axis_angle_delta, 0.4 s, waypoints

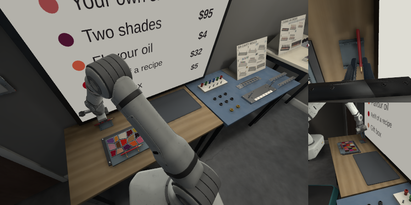R 548 377 58, 23 7 -97, 92 31 24, 14. Base. Camera 2 137 774, 66 -11 -74, -17 -99 0

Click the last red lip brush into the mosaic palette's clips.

position: 0.9 0.7 -1.6; rotation: 0.59 -0.81 0.10 0.7
base: 0.0 0.0 0.0
